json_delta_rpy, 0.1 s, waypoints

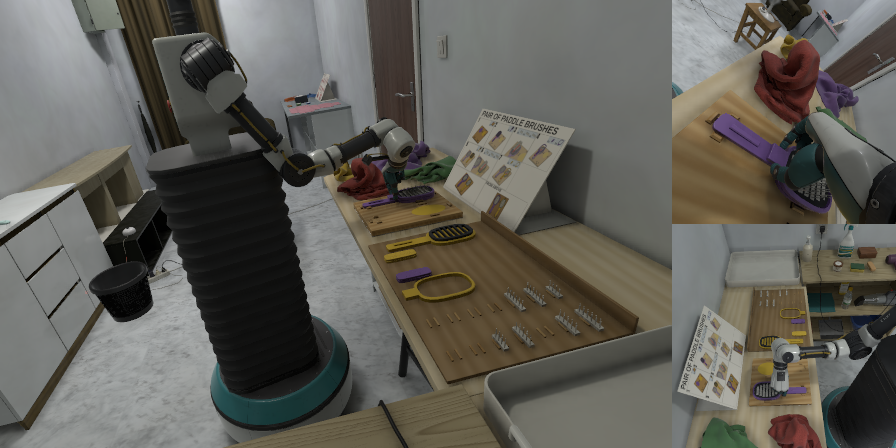R 506 -130 48, 8 -2 -100, 18 98 0, 15, tips 16 26 124, 16 67 125, 7 45 63, -10 43 56, -22 42 51. Base. Camera -50 -1197 525, 27 86 -42, 92 -36 -14

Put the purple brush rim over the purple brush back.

{"arm": {"position": {"x": 0.7, "y": -0.9, "z": 0.0}, "rotation": {"roll": 0.4, "pitch": 0.1, "yaw": 0.0}, "grip": 0.25, "thumb": {"thumb_x": 0.0, "thumb_y": -6.0, "thumb_z": 0.0}, "index": {"index_x": -0.9, "index_y": 7.1, "index_z": -0.1}, "middle": {"middle_x": 0.0, "middle_y": -1.0, "middle_z": 7.0}, "ring": {"ring_x": 0.0, "ring_y": -3.0, "ring_z": 3.0}, "little": {"little_x": 0.0, "little_y": -1.0, "little_z": 4.0}}, "base": {"forward": 0.1, "left": -0.4, "turn_left": 0.0}}
